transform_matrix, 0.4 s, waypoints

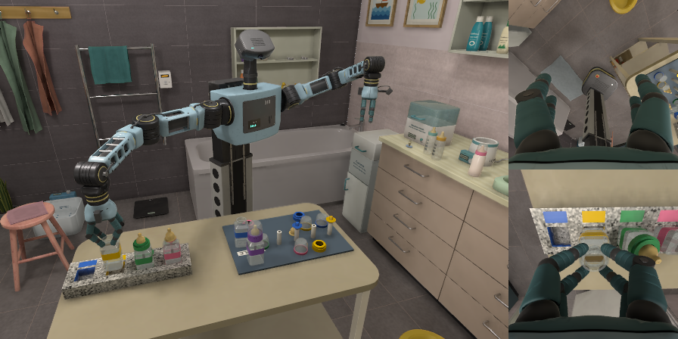R 258 -756 158, 0 0 -100, 43 90 0, 15, tips 19 -14 131, 19 18 130, -19 16 131, -19 -14 130. L 428 363 369, 0 0 -100, 52 -86 0, 112, tips 19 66 131, 19 -66 131, -19 -66 131, -19 66 131. Base. Camera 1149 -941 757, -68 60 -42, 66 75 0
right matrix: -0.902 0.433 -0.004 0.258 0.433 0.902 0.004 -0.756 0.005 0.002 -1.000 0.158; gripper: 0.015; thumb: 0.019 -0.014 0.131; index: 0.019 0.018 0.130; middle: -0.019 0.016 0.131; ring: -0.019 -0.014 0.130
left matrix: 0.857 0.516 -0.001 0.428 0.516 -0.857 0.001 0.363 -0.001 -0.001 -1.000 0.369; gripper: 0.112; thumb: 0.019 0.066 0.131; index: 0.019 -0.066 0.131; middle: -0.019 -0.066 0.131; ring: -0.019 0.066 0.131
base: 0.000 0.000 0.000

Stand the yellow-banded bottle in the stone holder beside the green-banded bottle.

right matrix: -0.901 0.433 -0.003 0.257 0.433 0.901 0.000 -0.756 0.003 -0.001 -1.000 0.152; gripper: 0.000; thumb: 0.018 -0.007 0.128; index: 0.019 0.009 0.127; middle: -0.019 0.003 0.126; ring: -0.019 -0.003 0.126
left matrix: 0.857 0.516 -0.001 0.428 0.516 -0.857 0.000 0.363 -0.001 -0.001 -1.000 0.369
